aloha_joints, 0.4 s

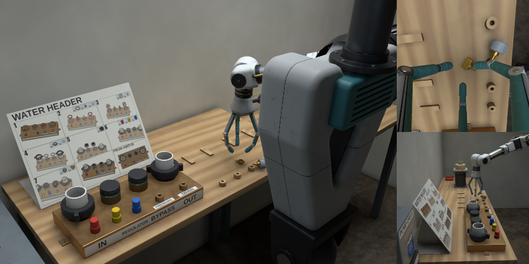R joints 62 58 -82 89 75 -73 -112, 572 -423 61, 2 0 -100, -81 59 -1, 46, tips 0 -29 199, 26 15 199, -26 15 199. Torso joints 498. Base. Camera -284 510 787, 67 -58 -47, -65 -76 1
[1.078, 1.019, -1.433, 1.551, 1.303, -1.267, -1.955, 0.26, 0.000, -0.029, 0.199, 0.026, 0.015, 0.199, -0.026, 0.015, 0.199, 0.498, 0.000, 0.000, 0.000]

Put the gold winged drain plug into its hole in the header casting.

[1.088, 1.005, -1.437, 1.503, 1.322, -1.283, -1.975, 0.26, 0.000, -0.029, 0.199, 0.025, 0.014, 0.200, -0.025, 0.014, 0.199, 0.498, 0.000, 0.000, 0.000]
